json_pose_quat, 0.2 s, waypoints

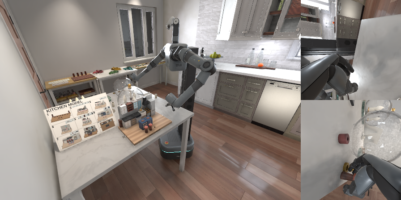R 686 -358 892, 76 -8 -64, 10 100 0, 42, tips 17 18 123, 26 76 124, 6 76 125, -13 40 67. L 168 308 938, 40 -58 -71, 83 56 0, 32, tips 17 -22 124, 26 -71 125, 6 -71 125, -13 -40 66. Base. Camera 372 1336 1524, -3 -89 -45, -100 6 -5
{"right": {"position": [0.686, -0.358, 0.892], "rotation": [0.422, 0.044, 0.905, -0.021], "gripper": 0.042, "thumb": [0.017, 0.018, 0.123], "index": [0.026, 0.076, 0.124], "middle": [0.006, 0.076, 0.125], "ring": [-0.013, 0.040, 0.067]}, "left": {"position": [0.168, 0.308, 0.938], "rotation": [0.339, 0.432, 0.816, -0.179], "gripper": 0.032, "thumb": [0.017, -0.022, 0.124], "index": [0.026, -0.071, 0.125], "middle": [0.006, -0.071, 0.125], "ring": [-0.013, -0.040, 0.066]}, "base": [0.000, 0.000, 0.000]}

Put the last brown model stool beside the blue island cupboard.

{"right": {"position": [0.684, -0.358, 0.890], "rotation": [0.422, 0.045, 0.905, -0.022], "gripper": 0.036, "thumb": [0.017, 0.022, 0.124], "index": [0.026, 0.073, 0.125], "middle": [0.006, 0.072, 0.125]}, "left": {"position": [0.168, 0.309, 0.938], "gripper": 0.033, "thumb": [0.016, -0.022, 0.124], "index": [0.026, -0.070, 0.125], "middle": [0.006, -0.072, 0.125], "ring": [-0.013, -0.040, 0.067]}}
